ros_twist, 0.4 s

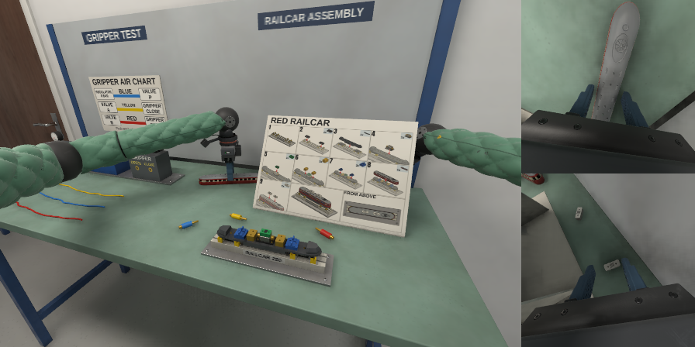R 999 -154 49, 16 62 -76, 97 -26 0, 48. L 862 336 34, 0 0 -100, 87 49 0, 50. Base. Camera 156 -158 405, 81 42 -40, 45 -89 -3

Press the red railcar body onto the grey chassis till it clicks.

right_twist: {linear: {x: 0.000, y: 0.000, z: 0.000}, angular: {x: 0.00, y: 0.00, z: 0.00}}
right_gripper: {position: 0.048}
left_twist: {linear: {x: 0.001, y: 0.000, z: -0.026}, angular: {x: 0.00, y: 0.00, z: 0.00}}
left_gripper: {position: 0.050}
cmd_vel: {linear: {x: 0.000, y: 0.000}, angular: {z: 0.000}}
